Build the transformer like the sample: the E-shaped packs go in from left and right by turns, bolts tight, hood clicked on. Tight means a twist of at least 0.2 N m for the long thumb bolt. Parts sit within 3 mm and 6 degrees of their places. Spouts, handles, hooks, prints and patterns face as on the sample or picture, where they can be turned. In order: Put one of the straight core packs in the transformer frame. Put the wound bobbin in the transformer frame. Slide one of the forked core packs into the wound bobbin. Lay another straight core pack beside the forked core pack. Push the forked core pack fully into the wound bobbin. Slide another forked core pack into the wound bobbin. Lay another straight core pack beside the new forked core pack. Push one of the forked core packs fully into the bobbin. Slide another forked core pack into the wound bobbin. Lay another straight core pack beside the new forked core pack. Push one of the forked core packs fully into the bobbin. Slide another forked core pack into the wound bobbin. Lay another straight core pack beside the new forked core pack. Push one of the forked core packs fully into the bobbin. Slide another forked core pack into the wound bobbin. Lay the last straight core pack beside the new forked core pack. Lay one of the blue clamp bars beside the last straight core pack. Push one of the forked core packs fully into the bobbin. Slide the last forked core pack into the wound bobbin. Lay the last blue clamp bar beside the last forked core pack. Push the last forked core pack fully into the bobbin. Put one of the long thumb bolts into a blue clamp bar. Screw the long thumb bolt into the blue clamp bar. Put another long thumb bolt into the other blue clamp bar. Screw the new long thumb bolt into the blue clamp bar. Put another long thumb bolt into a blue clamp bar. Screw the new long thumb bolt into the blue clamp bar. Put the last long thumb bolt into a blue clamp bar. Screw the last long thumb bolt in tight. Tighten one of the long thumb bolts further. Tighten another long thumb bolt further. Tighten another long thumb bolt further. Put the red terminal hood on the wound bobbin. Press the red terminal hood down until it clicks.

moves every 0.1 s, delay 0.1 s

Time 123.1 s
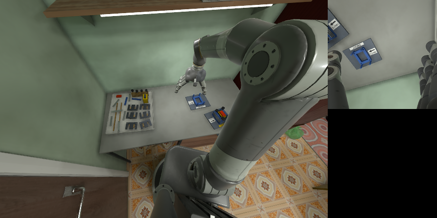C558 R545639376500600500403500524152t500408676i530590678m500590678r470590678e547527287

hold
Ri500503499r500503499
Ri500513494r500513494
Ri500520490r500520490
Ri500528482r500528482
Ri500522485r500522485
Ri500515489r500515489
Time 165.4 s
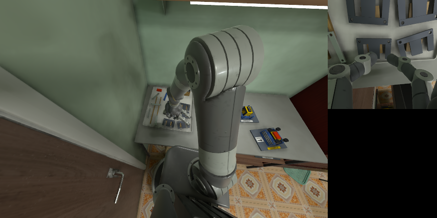C558 R514685349501600500596499473018t500478676i530623659m500519678r470625657e523533295

R497508500
hold
hold
hold
hold
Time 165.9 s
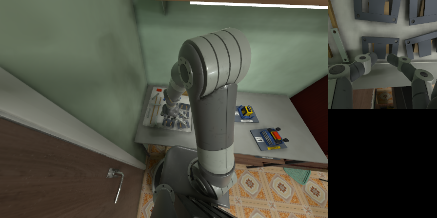C558 R511688348500600500597500475018t500478676i530623659m500519678r470625657e521535297

R500506500
R500513499
R499521499
R499525499
R499521500
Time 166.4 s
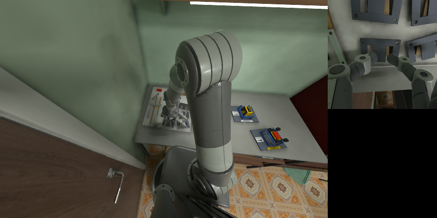C558 R511693348500600500597500475018t500478676i530623659m500519678r470625657e520537302

R500513500
R500506500
R501502501
R501500502
hold
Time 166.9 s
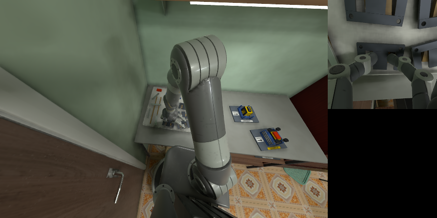C558 R511700348500600500597500475018t500478676i530623659m500519678r470625657e518541307

hold
hold
Rt500505500m500496501
hold
Rt500505500m500495500
Rt500506500m500494500
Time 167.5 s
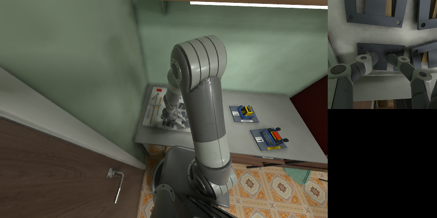C558 R511700349500600500597500475013t500481676i530623659m500517679r470625657e518541307

Rt500505500m500494500
Rt500501499m500498499
Rt500505498i500501499m500493497r500498502
Rt500509496i500497502m500487494r500494505
Rt500512495i500493506m500483492r500493506
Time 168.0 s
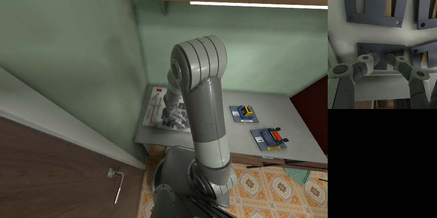C558 R511700349500600500597500475008t500483676i530622659m500515679r470624657e518541307

Ri500491507r500492506
Ri500493505r500492506
Ri500494504r500492506
Ri500494504r500492505
Ri500494504r500492505
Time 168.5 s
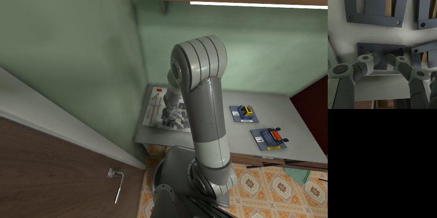C558 R511700349500600500597500475008t500483676i530610669m500515679r470612667e518541307

Ri500494504r500492505
Ri500496502r500492505
R500499500r500492505
R500497500r500492504
R500495500i500497501
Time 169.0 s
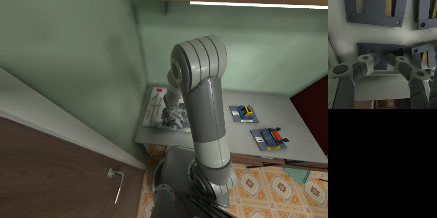C558 R511700348500600500597500475008t500483676i530603673m500514679r470600674e518541307

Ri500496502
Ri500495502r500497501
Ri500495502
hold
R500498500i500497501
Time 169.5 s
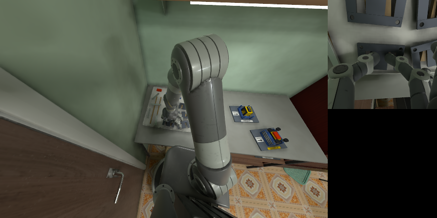C558 R511699348500600500597500475008t500483676i530597675m500514679r470594676e518541306

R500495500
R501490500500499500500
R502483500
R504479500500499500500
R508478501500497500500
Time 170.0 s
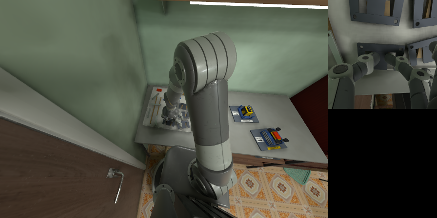C558 R512693348500600500597500476008t500483676i530595676m500514679r470594676e519538303

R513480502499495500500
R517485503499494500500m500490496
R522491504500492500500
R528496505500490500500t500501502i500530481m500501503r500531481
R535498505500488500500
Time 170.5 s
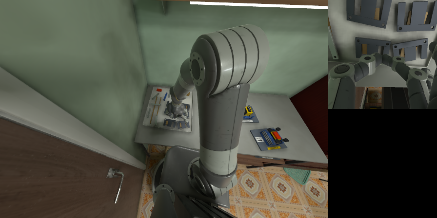C558 R521685350500600500599500488000t500488674i530595676m500507675r470595676e527533297

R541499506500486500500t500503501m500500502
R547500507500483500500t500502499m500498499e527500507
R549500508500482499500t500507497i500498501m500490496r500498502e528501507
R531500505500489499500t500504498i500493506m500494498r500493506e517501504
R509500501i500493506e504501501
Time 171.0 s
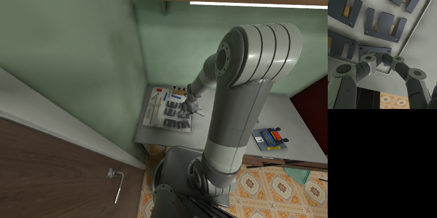C558 R544685354500600500599500517000t500488676i530622659m500508678r470623659e539533299

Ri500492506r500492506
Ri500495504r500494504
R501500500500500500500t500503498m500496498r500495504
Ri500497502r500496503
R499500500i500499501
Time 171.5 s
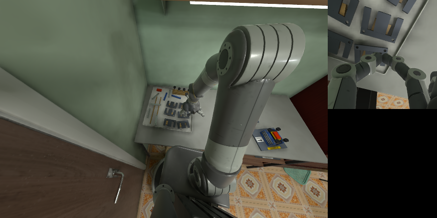C558 R545685354500600500598500518000t500488676i530614666m500508678r470613666e541533300

R500500500t500503499r500499501
R496500499500502500500t500500499i500503498m500499499r500502498
R489500498500504500500t500495500i500506495m500506500r500508494
R475500496500508500500t500490500i500510492m500512501r500512491
R462500494500513500500i500509492m500512501r500511491
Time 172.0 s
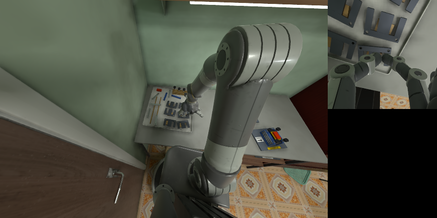C558 R541685353500600500599500514001t500486675i530616665m500510677r470615664e540533300

R454500492500516500500i500509492r500507494
R449500491500518500500i500505496
R456500492500515500500i500505496m500501500
R467501494500511500500m500499500
R481505497500507501500i500501499
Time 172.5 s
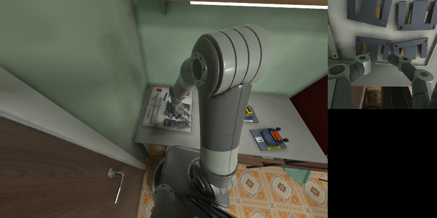C558 R517685349501600500599499485019t500478676i530624658m500520678r470625657e527533296

R491509499500503501500i500501499
R497507500500501500500
hold
R500500499i500502498
hold
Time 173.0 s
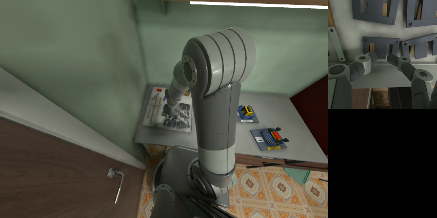C558 R513687348501600500598499480018t500478676i530623658m500519678r470625657e523534298

hold
R500505500
R500512499
R500519499
R500525499
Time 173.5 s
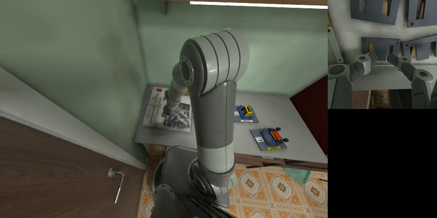C558 R513691348500600500598499480018t500478676i530623659m500519678r470625657e522535300

R500522499
R501515499
R501508500501500501500i500503497
R500503502
hold
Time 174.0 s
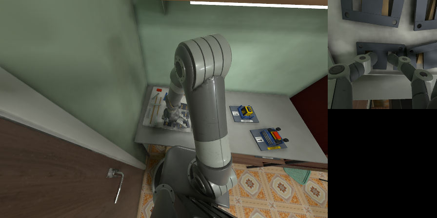C558 R513700348500600500598500479018t500478676i530623659m500519678r470625657e520541308

hold
hold
R501500500t500504501i500502498m500494500
hold
Rt500505500m500494500
Rt500506500m500494500
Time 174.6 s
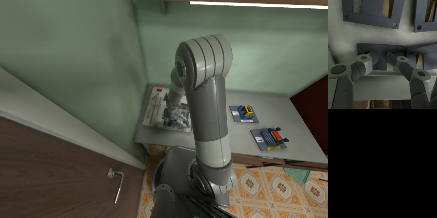C558 R513700348500600500598501480012t500480676i530622660m500515679r470625657e521541308

Rt500506499m500494499
Rt500501499m500493499
Rt500504498m500495498
Rt500508497i500501499m500489496r500496503
Rt500512496i500497503m500484493r500493506
Rt500513495i500493505m500482492r500493506
Ri500492506r500492506
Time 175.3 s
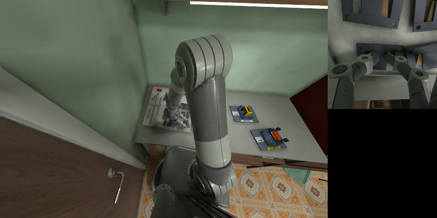C558 R513700348500600500598500479008t500482677i530620661m500513679r470621660e521541308

Ri500492506r500492506
Ri500492505r500492506
Ri500492505r500492505
Ri500494504r500492505
Ri500493504r500492505
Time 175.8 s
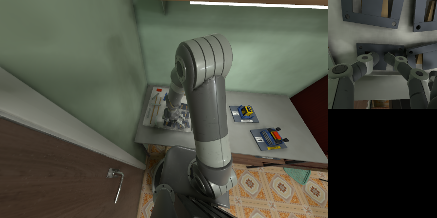C558 R513700348500600500598500479008t500482677i530607670m500513679r470610668e521541308

R499500500r500492505
R499497500i500497502r500493504
R500496500i500497501r500496502
hold
R500498500i500499500r500498500
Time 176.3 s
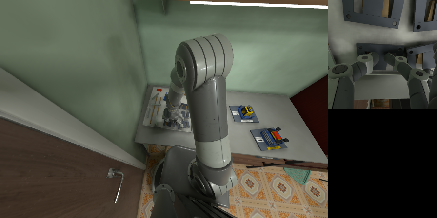C558 R513699348500600500598500480008t500482677i530601674m500513679r470599675e521540307

Ri500497501r500498501
R500499500
R500498500i500496502r500497501
R500496500
R501491500
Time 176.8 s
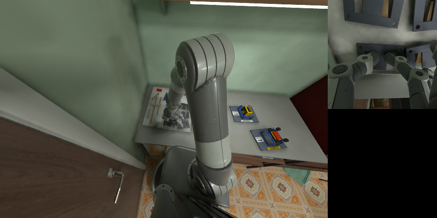C558 R513698348500600500598500480008t500482677i530596676m500513679r470595676e521540306

R502485500
R504480500500499500500
R507478501500498500500
R511480502499496500500
R516484502499494500500
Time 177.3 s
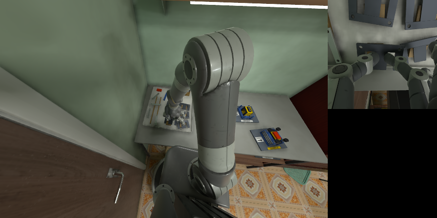C558 R516689349500600500598500482008t500482677i530595677m500513679r470594676e524535300

R521488503500493500500
R526493504500491500500
R532497505500488500500
R538499506500486500500
R545499507500485500500
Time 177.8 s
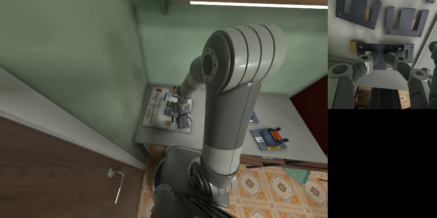C558 R530685351499600500600501501008t500482677i530595677m500513679r470594676e532532297

R551499508500482499500
R556500509500480499500
R559500509500479500500
R561499510500478500500
R562499509500478500500
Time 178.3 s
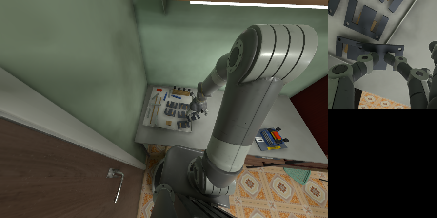C558 R560685355500600500593500537008t500482677i530595677m500513679r470594676e547533301

R562499510500478500500
R562500510500478499500
R562499510500478499500
R561499509500478499500e538512502
R561499509501478500500e539514501
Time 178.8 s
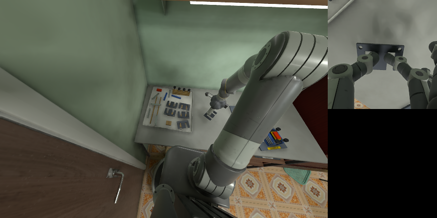C558 R595684361500600499569501573008t500482677i530595677m500513679r470594676e566538305

R562500510501478500500
R560500510500478499500
R556499509500479499500
R552499508501481500500
R548499507501484500500
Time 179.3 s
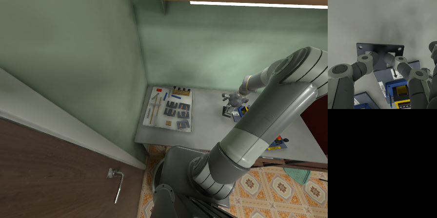C558 R628684366500600499533501594008t500482677i530595677m500513679r470594676e586547306

R541499507500485499500
R534499506500487499500
R528499505501490499500
R523499503501492499500
R517500502500494500500
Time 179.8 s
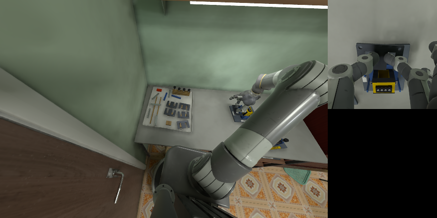C558 R648685369500600500509500600008t500482677i530595677m500513679r470594676e599557306

R511499502500496500500
R506499501
hold
hold
hold
R499506500
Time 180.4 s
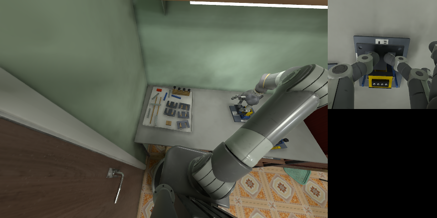C558 R653684370500600500504500600008t500482677i530595677m500513679r470594676e602560306

R499514501500502500500
R498521502500503500500
R498524502500503500500
R500518501500503500500
R503509500
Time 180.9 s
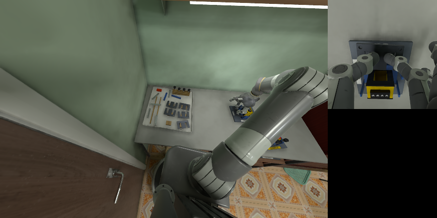C558 R652693370500600500507500600008t500482677i530595677m500513679r470594676e604564309

R505503500
R505501500
R503499501
R501498502
hold
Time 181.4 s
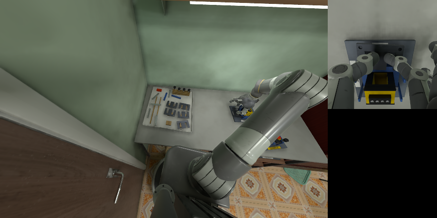C558 R654696371500600500509500600008t500482677i530595677m500513679r470594676e605567310

R500499502
R501500500500498500500
R502500499501496499500
R504499499501496499500
R505499499500497500500
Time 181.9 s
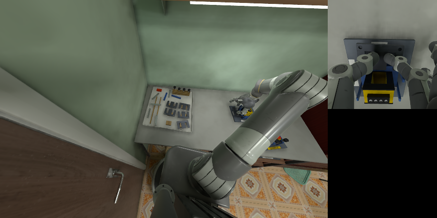C558 R655696371500600500506500600008t500482677i530595677m500513679r470594676e605567310

R506500500
R506500500
R506499500
R506499500
hold
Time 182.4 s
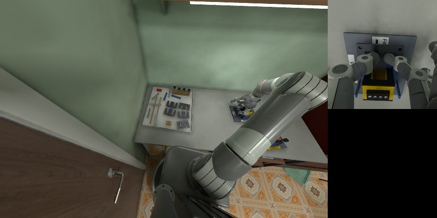C558 R658696371500600500503500600008t500481677i530595677m500513679r470594676e607568310

hold
hold
R502499499500500499500
R505500499500500497500
R506500498500500497500
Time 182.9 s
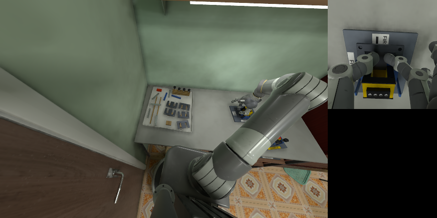C558 R660696370501600500503500600008t500482677i530595677m500513679r470594676e607569309

R505500498500500497500
R505500499500500496500
R504500499500500496500
R503500500
hold
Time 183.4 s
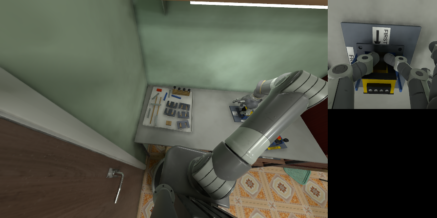C558 R663696370508600500503500600008t500482677i530595677m500513679r470594676e606568310

hold
Rt500495499i500507497m500503500r500506497
Rt500496499i500507496r500507496
Ri500507496r500507496
Rt500494500i500507496m500504500r500507496
Rt500493501i500507496r500507496
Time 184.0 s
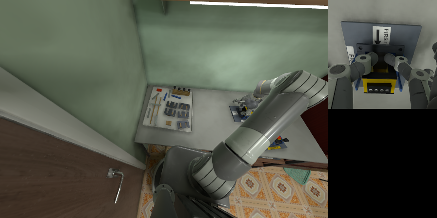C558 R663696370508600500503499600012t500479676i530601673m500514679r470600673e606568310

Ri500507496r500507496
Ri500507496m500504501r500507496
Ri500507496r500507496
Ri500507495m500504502r500507496
Ri500505496m500503502r500507495
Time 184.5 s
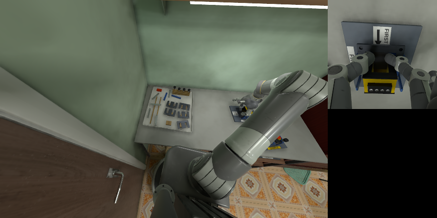C558 R663696370508600500503499600019t500473676i530612667m500515679r470610667e606568310

Rt500499500r500507495
Ri500503498r500506495
R500500501t500504499i500512490m500508498r500508494
R499498501t500502499m500511498
R496496501i500508493m500513498
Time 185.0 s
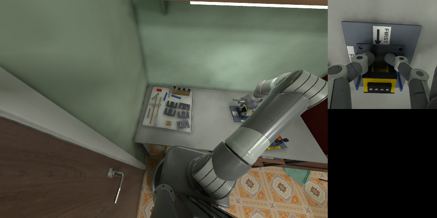C558 R663696370508600500503500600019t500472676i530616665m500514679r470620660e606568310

R488496501500501503500i500504496m500514500r500501499
R479499501500503505500m500512501
R479503500499503505500i500504496m500502501
R484506499500502504500m500497501
R492511499500501503500m500495501
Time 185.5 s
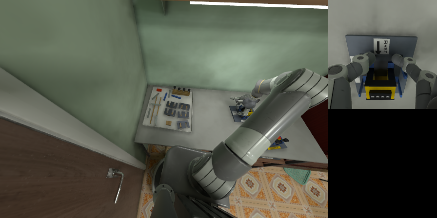C558 R655696370503600500506500600031t500474676i530621660m500529677r470624657e604565310

R500512500
R505508501
R508502500
R509500499
R509500499
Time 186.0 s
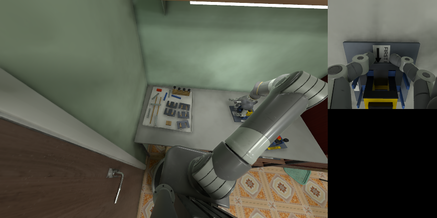C558 R655700370500600500507500600027t500474676i530622660m500524678r470625657e607569310

R505500499m500499500
Rt500500501
hold
hold
R496493501t500496500m500504500
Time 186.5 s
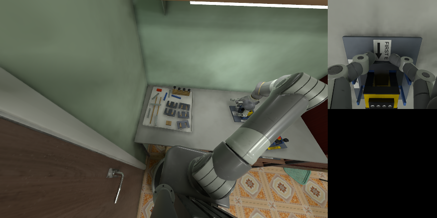C558 R657700369500600500507500600026t500474676i530622660m500523678r470625657e607570310

R493485501t500488500m500513500
R493474500t500480500m500521500
R494467501t500479500m500521500
R487470504500501500500
R476480507500503500500t500491499
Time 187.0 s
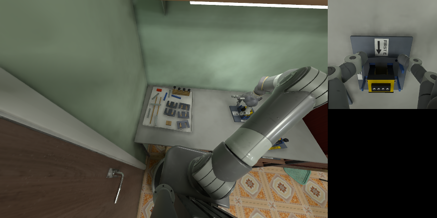C558 R654688370500600500507500600065t500456677i530622660m500544678r470625657e603563308

R460491511500504500500
R448497515499505500500
R442500517499505500500
R439500517500506501500
R439500516500506501500e475490508
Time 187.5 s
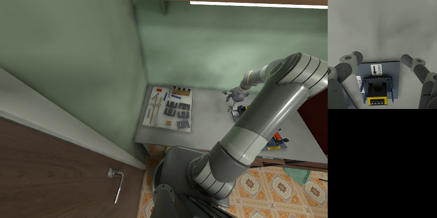C558 R628684377501600500516500599075t500450676i530622660m500548678r470625657e591554310

R440500517500506500500e474492508
R439500517500506500500
R439500517500505500500
R439500517500505501500
R440500517500506501500
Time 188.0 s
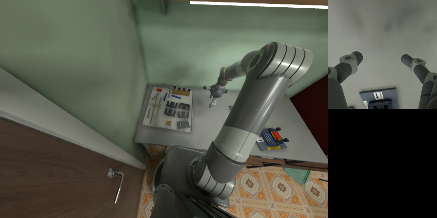C558 R594684387501600500527500596075t500449676i530622660m500548678r470625657e575549316

R440500517500506500500
R439500517500506500500
R439500517500506500500
R439500517500505501500
R439500517500505501500
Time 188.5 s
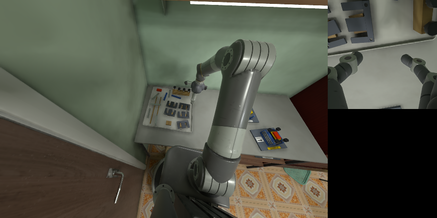C558 R560684397501600500539500592075t500449676i530622660m500548678r470625657e557550322

R440500517500506500500
R440500517500506500500
R440500518501505500500
R439500517501505500500
R439500517500506501500
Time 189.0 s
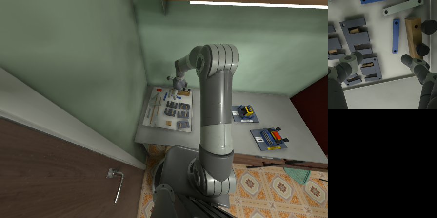C558 R526684407501600500549500587075t500449676i530622660m500548678r470625657e540555328

R440500517500506501500
R440500517501506500500
R441500517501505500500
R443501516501505500500
R455504513501505501500
